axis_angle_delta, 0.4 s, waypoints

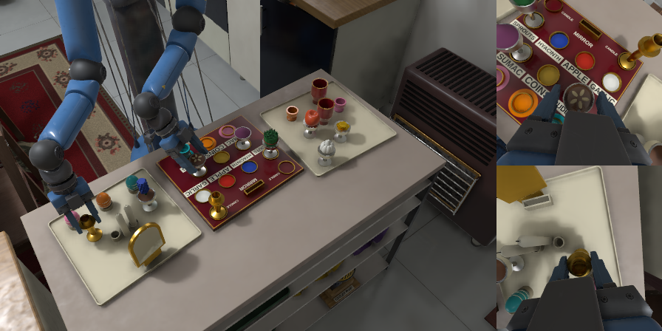R 472 -501 73, 35 0 -94, 0 -100 0, 43. L 473 -146 69, 51 30 -81, 50 -86 0, 70. Base. Camera 1229 -521 1029, -51 38 -77, 62 78 -2

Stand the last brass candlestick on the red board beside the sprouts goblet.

right position: 0.0 0.0 1.1; rotation: 0.11 -0.69 0.71 0.4; gripper: 3.8
left position: 0.0 0.0 0.9; rotation: -0.28 0.12 -0.95 0.7
base: 0.0 0.0 0.0
